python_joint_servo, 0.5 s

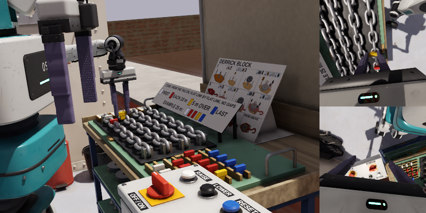R joints 143 58 -100 122 -48 105 -113, 289 -235 329, 0 0 -100, 0 100 0, 128. L joints 96 120 -88 125 -88 97 -58, 211 515 123, 1 0 -100, -89 -46 0, 33. Torso joints 382. Base. Camera 470 -797 454, -8 97 -24, 99 7 -8
right.servo_j([2.495, 1.009, -1.753, 2.121, -0.830, 1.824, -1.977])
right.gripper.move(0.128)
left.servo_j([1.675, 2.099, -1.541, 2.178, -1.544, 1.694, -1.007])
left.gripper.move(0.033)
torso.move(0.382)
base.move(0.000, 0.000, 0.000)

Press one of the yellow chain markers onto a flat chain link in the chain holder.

left.servo_j([1.655, 2.160, -1.571, 2.167, -1.572, 1.655, -1.080])
left.gripper.move(0.023)
